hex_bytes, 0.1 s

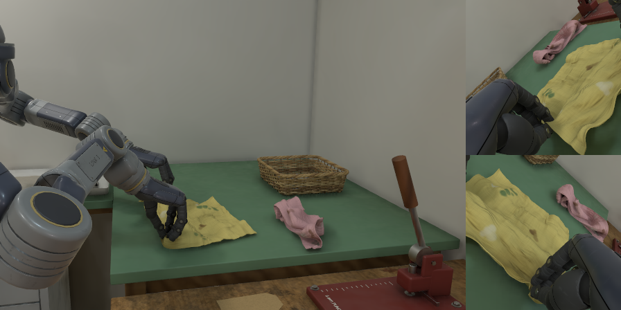R -132 356 867, 6 99 11, 87 -10 49, 0, tips 16 38 125, 22 50 125, 5 48 126, -13 47 122, -27 49 109. L -175 338 1064, 33 95 -3, -94 33 6, 0, tips 17 -48 122, 22 -57 126, 5 -48 122, -13 -48 122, -27 -50 109. Base. Camera 385, 0 21 98, 100 -2 0

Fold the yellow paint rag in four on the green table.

800800800800800800FEB8008008008008008008008008008008008008008008007DA82582F7607FA803FFF800800800800800800800800800800800800800800800800800800
